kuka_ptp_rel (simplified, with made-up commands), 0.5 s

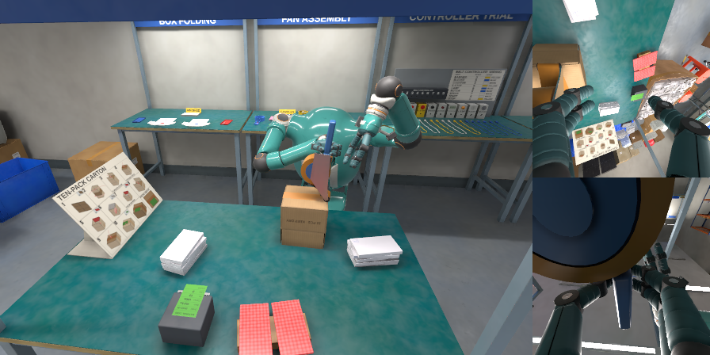R joints 98 20 -55 115 -26 -90 -30, 551 112 390, 94 23 25, -21 97 -9, 16, tips 0 -16 144, 12 16 146, -12 17 147. L joints 123 57 -38 61 -99 104 45, 666 214 410, 42 -27 -87, 90 27 35, 76, tips 0 47 146, 12 -46 147, -12 -46 147. Torso joints 376. Base. Camera 1481 287 765, -81 -36 -46, -40 92 -1

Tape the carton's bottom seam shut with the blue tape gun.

R: PTP_REL {A1 6.96, A2 -3.77, A3 -5.42, A4 -6.13, A5 3.92, A6 -0.09, A7 -8.37}
R: GRIP(0.9)
L: PTP_REL {A1 0.37, A2 -0.05, A3 -0.02, A4 -0.17, A5 -0.05, A6 0.16, A7 -0.02}
L: GRIP(76.7)
SET_torso({t1 -1.3})
